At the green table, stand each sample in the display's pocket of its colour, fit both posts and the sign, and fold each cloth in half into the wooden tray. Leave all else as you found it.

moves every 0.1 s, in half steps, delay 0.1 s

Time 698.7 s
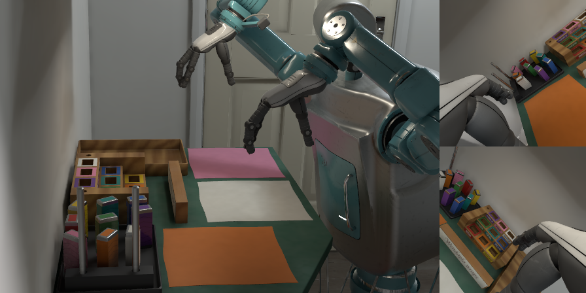C518 R497583625500600500405500469096t515488623i521606624m504606625e511555703 L532589533500600500595500531096t515512623i521394624m504394625e592565481

hold
B501504502
B503515507
B505529514
B507541521
B508551526
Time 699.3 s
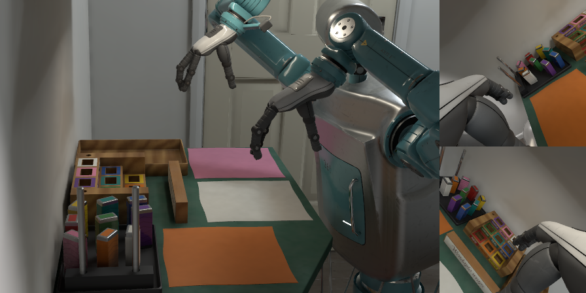C518 R498583613500600499406500466096t515488623i521606624m504606625e510555694 L536589522500600500594500534096t515512623i521394624m504394625e595565475

B509557529
B509559529
B509556528
B508549525
B507540521
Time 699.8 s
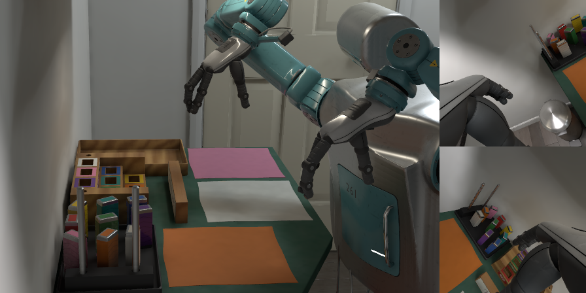C518 R505583569500600500410500456096t515488623i521606624m504606625e508555652 L552589483500600500590500544096t515512623i521394624m504394625e616565443

B505528515
B502514508
hold
hold
hold
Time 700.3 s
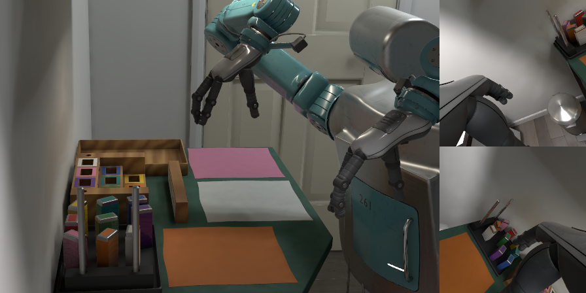C518 R509583555500600500412500453096t515488623i521606624m504606625e509555634 L559589471500600500588500547096t515512623i521394624m504394625e627565430

hold
hold
hold
R491506496502500501500t500503501i500497501m500497500
R482514492506502502500t500508501i500492501m500491500
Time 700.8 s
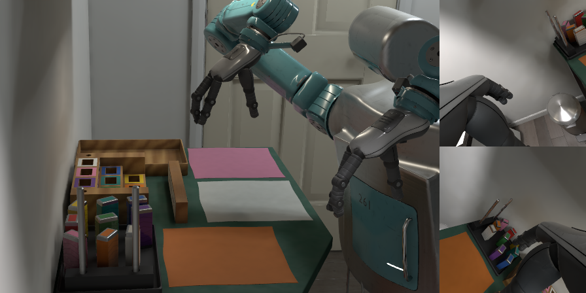C518 R508583555500600500412500453096t515488623i521606624m504606625e509555635 L559589471500600500588500547096t515512623i521394624m504394625e627565431

R472522488507502503500t500512501i500489501m500488500
R464526482509502504500t500512500i500488500m500488500
R457532479511502505500t500511500i500489500m500488500
R453536478512504507500t500512500i500489500m500488500
R450536479512504507500t500513500i500489500m500488500
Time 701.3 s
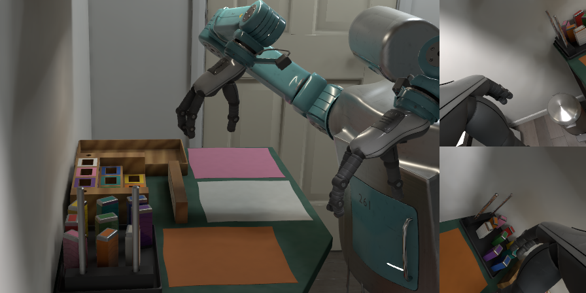C518 R499590551497600509411501455070t515504624i521588626m504589625e506557629 L559589471500600500588500547096t515512623i521394624m504394625e627565431

R450536479510502507500t500505500i500499500m500499500
R451538477510502507500t501515498i500492499m500496499e489506469
R451538477512504507500t500502500i500496500m500496500
R451536477512504507500t500507500i500494500m500495500
R450536479512502507500t501517497i500487498m500491499
